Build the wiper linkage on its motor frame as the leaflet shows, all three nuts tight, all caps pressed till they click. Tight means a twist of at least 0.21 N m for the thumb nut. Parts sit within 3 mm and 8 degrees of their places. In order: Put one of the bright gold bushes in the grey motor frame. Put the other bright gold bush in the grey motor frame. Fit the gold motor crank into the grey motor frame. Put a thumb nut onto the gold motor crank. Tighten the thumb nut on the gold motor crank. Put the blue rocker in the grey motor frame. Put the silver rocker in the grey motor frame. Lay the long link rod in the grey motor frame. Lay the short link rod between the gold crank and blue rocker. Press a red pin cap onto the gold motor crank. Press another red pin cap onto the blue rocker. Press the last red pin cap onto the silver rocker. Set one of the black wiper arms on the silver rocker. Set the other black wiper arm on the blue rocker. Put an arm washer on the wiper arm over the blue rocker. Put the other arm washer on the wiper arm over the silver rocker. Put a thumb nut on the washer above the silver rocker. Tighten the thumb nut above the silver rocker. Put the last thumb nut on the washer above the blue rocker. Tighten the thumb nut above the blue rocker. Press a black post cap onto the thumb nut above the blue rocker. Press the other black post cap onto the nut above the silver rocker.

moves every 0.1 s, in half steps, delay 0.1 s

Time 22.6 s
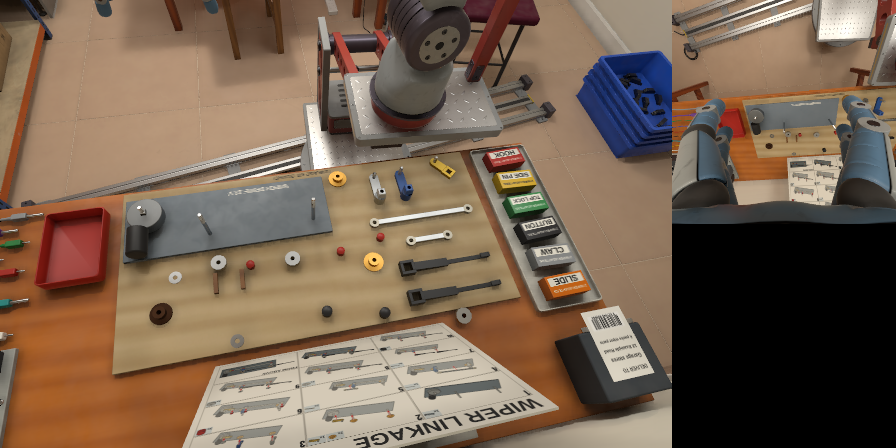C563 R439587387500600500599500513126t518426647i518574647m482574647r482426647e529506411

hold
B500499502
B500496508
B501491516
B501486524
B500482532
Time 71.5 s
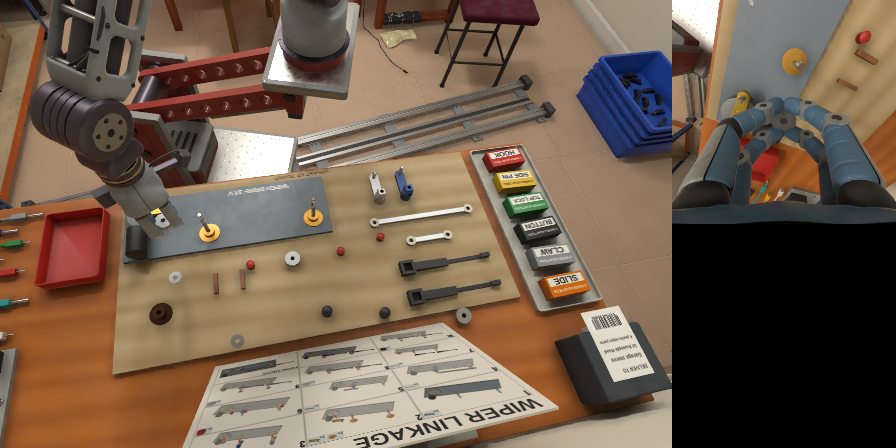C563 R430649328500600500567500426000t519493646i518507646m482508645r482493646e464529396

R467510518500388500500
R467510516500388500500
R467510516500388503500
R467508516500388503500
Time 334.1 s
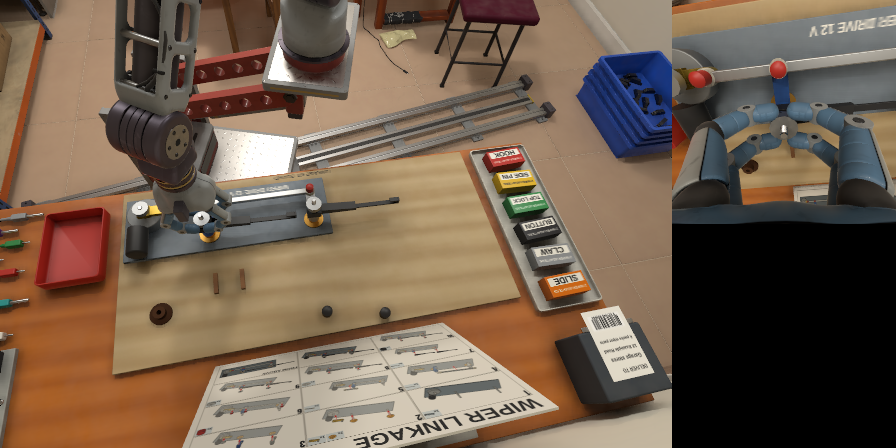C563 R446658332500600500600500510007t518488631i518510631m482510631r482490631e469528394

Rt500504497i500493496m500493495r500507496
Rt500508494i500487491m500486490r500513491
Rt500511493i500483488m500482488r500517488
Rm500486491
R500496500498524501500
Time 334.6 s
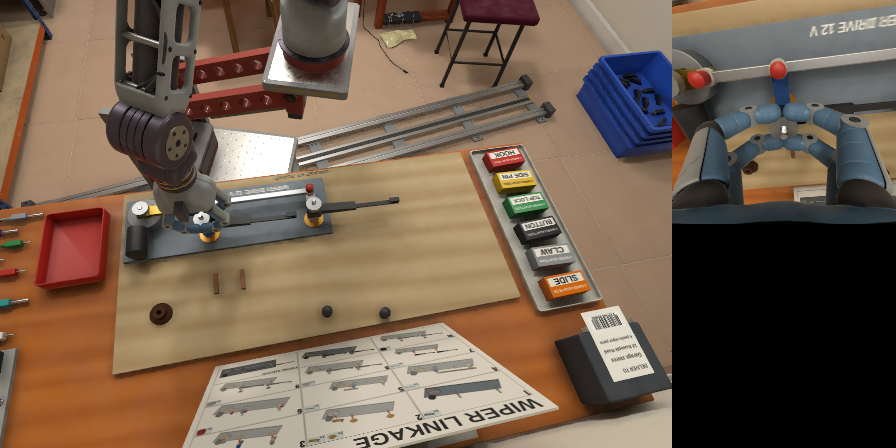C563 R446659332500600500600500510000t518491628i518506628m482505628r482493629e469529394

R499496498500568500500i500488491
R499496498500600500500m500487492r500513491
R498496501500612500500t500509495i500486491m500485491r500516490
R500496500500614500500
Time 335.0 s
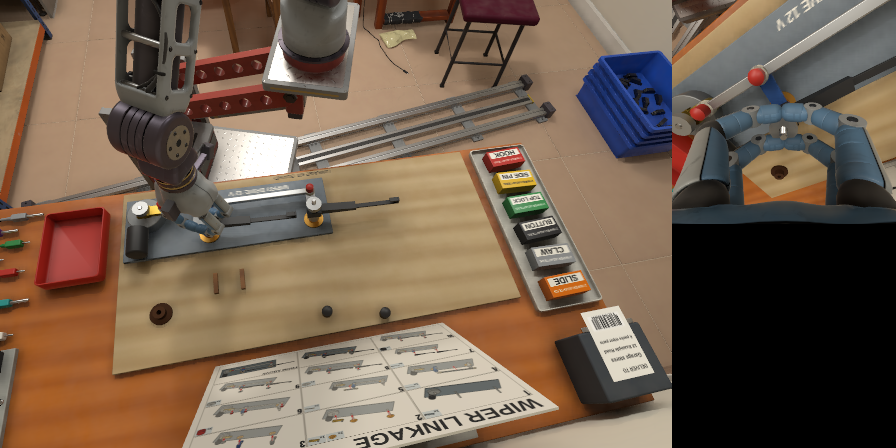C563 R446659332500600500592500460000t518492628i518505628m482505628r482494628e469529394

R500496500500614500500
R500498500500614500500
R500498500500614500500t501509495i500485490m500484490r500516490
R500498500502614499500
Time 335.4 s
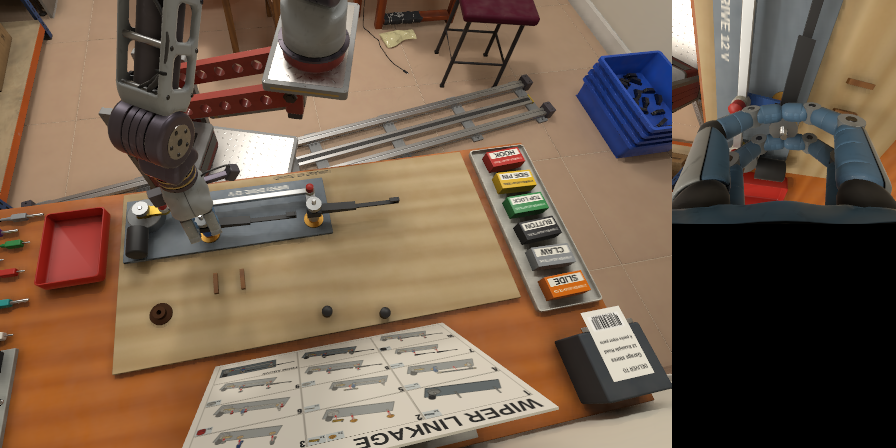C563 R446659332500600499534500406000t518493628i518505629m482505628r482495629e469528394

R500498500502612499500
R500498500500612500500t500509495i500485490m500483489
R501498502500614500500
R501498502500614500500r500517489
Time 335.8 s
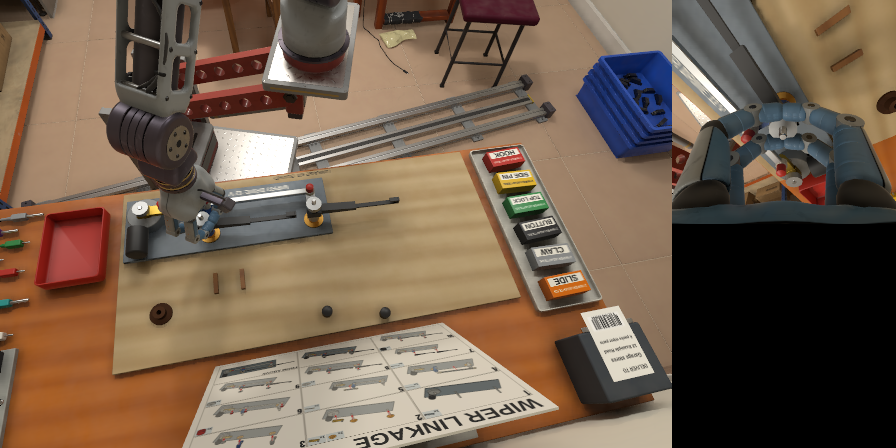C563 R445659332500600500456500410000t519494628i518504629m482505629r482495630e469529394

R500498500500614500500t499509494i500484489m500483489
R502498499500614500500
R502498499498614501500t500510494m500482488r500517488
R502500499498614501500
